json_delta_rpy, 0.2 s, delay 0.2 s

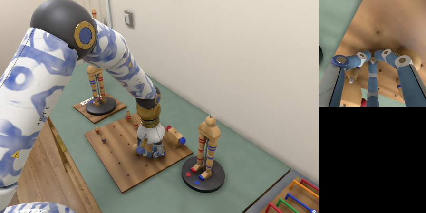R 518 199 32, 7 4 -100, -9 100 3, 7, tips 0 -12 146, 10 5 146, -10 6 146. Base. Camera 204 -283 624, 48 67 -56, 81 -59 -1

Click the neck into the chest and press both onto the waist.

{"arm": {"position": {"x": 14.9, "y": 6.0, "z": 19.9}, "rotation": {"roll": 0.0, "pitch": -0.1, "yaw": -7.5}, "grip": 0.08}}
